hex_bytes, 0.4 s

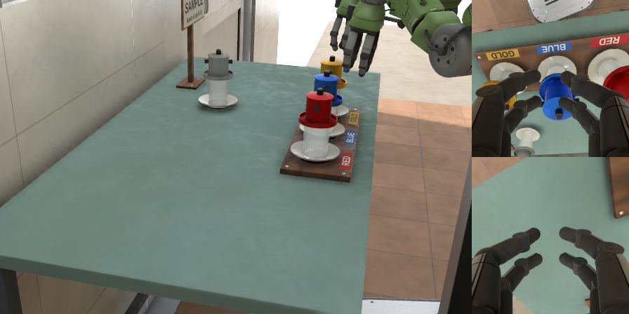R 324 407 1677, -9 99 7, -59 0 -81, 22, tips 18 -19 147, 18 19 147, -18 19 146, -18 -19 147. L 288 366 1321, -11 99 6, -39 1 -92, 22, tips 18 19 147, 18 -19 147, -18 -19 146, -18 19 146. Base. Camera 557, 1 42 91, 100 -2 0

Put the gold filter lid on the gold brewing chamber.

7FF7FC802800800800D38800800800800800800800800800800800800B1CB9E875800800800D33800800800800800800800800800800800800800800800
